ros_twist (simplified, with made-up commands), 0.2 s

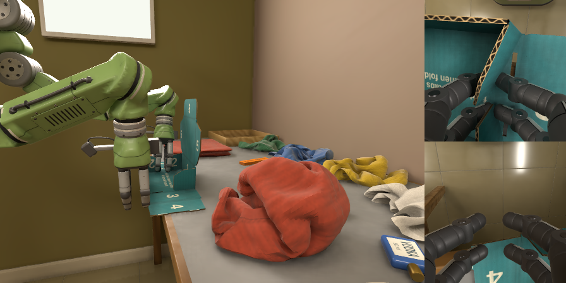R 425 -203 36, 3 21 -98, 1 98 21, 16, tips 18 -16 146, 18 15 146, -18 16 146, -18 -16 147. L 512 101 17, -10 -31 -94, -6 95 -31, 0, tips 18 6 145, 18 -7 146, -18 -7 146, -18 5 144. Base. Camera 428 -741 241, 30 94 -16, 95 -30 0

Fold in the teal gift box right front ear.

right_twist: {linear: {x: -0.074, y: 0.051, z: -0.004}, angular: {x: 0.16, y: -0.04, z: 0.00}}
right_gripper: {position: 0.016}
right_thumb: {thumb_x: 0.000, thumb_y: 0.000, thumb_z: 0.000}
right_index: {index_x: 0.000, index_y: 0.000, index_z: 0.000}
right_middle: {middle_x: 0.000, middle_y: 0.000, middle_z: 0.000}
right_ring: {ring_x: 0.000, ring_y: 0.000, ring_z: 0.000}
left_twist: {linear: {x: -0.002, y: 0.000, z: 0.001}, angular: {x: 0.00, y: 0.00, z: 0.00}}
left_gripper: {position: 0.001}
left_thumb: {thumb_x: 0.000, thumb_y: 0.000, thumb_z: 0.000}
left_index: {index_x: 0.000, index_y: 0.000, index_z: 0.000}
left_middle: {middle_x: 0.000, middle_y: 0.000, middle_z: 0.000}
left_ring: {ring_x: 0.000, ring_y: 0.000, ring_z: 0.000}
cmd_vel: {linear: {x: 0.000, y: 0.000}, angular: {z: 0.00}}
